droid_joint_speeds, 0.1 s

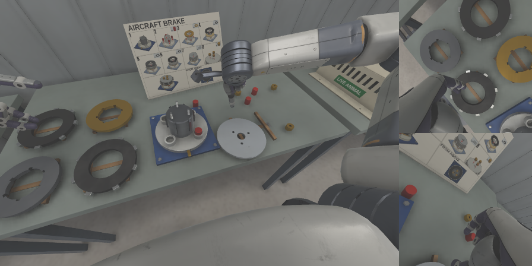R joints 118 52 -118 124 -118 87 -93, 509 -268 111, -5 -23 -97, 94 -33 3, 31, tips 15 15 124, 15 78 125, 6 43 74, -10 40 65, -21 39 57. L joints 132 63 -110 104 -58 94 -49, 466 252 253, -1 -77 -64, 0 -64 77, 96, tips 15 12 123, 24 -105 124, 6 -106 125, -10 -40 66, -22 -39 60. Torso joints 594. Base. Head -17 53. Camera 121 -22 478, 58 -18 -80, -30 -95 0

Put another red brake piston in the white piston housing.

[-0.06, 0.29, -0.19, -0.38, -0.30, -0.34, -0.85, 0.68, 0.000, 0.000, 0.000, 0.000, 0.000, 0.000, 0.000, 0.000, 0.000, 0.000, 0.000, 0.000, -0.003, -0.001, 0.011, 0.00, 0.00, 0.00, 0.01, 0.00, 0.00, 0.00, 0.00, 0.000, 0.000, 0.000, 0.000, 0.000, 0.000, 0.000, 0.000, 0.000, 0.000, 0.000, 0.000, 0.000, 0.000, 0.000, 0.000, 0.000, 0.000, 0.00, 0.00, 0.00]
